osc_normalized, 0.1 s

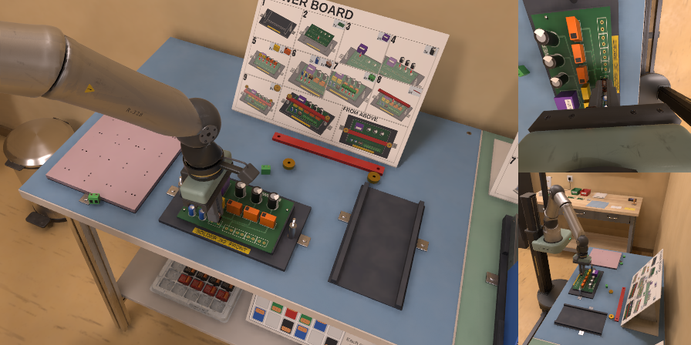R 447 -372 41, 0 -13 -99, -100 -2 1, 7. Base. Camera -4 -616 760, 61 22 -76, 40 -91 6

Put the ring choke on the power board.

[0.000, 0.002, -0.005, 0.000, 0.000, 0.000, 0.99, 0.000, 0.000, 0.000]
